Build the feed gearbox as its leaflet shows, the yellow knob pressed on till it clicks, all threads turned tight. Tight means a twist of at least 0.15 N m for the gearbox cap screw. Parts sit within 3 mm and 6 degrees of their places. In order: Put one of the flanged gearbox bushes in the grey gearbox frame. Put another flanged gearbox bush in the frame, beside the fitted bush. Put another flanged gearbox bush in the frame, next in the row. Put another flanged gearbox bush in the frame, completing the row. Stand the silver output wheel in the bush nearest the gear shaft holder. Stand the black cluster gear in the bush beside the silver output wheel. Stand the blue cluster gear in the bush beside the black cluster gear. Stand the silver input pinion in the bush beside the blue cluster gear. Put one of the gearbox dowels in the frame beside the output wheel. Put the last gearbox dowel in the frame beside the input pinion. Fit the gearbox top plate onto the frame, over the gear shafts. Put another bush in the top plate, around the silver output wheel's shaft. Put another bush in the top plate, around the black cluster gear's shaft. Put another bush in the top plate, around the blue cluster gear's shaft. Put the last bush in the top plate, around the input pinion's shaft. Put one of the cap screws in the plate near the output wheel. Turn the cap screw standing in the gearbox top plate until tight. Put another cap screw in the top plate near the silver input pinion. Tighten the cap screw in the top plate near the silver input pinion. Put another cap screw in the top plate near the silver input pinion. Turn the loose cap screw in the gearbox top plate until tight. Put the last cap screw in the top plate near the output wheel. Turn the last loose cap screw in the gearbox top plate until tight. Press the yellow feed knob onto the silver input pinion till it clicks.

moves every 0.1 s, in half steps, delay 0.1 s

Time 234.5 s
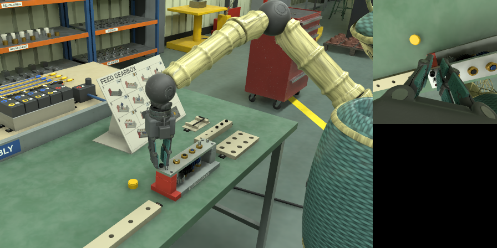C526 R485648495500600500589500546020e574552566

R488500486500388500500e472556529
R492500484500388500500e474554522
R497502481500388500500e476552518
R500500482500390500480e477548516
R501500492500448500500e488522507
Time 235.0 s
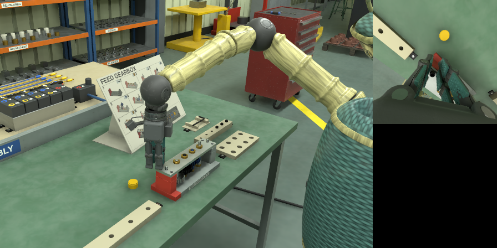C526 R483649491500600500503500600020e567568574

R499502506500538500500e505484493
R500500516500594500500e518460485
R504500517500610500500e523450481
R508500516502614499500e525446477
R513502515503614500500e527442470
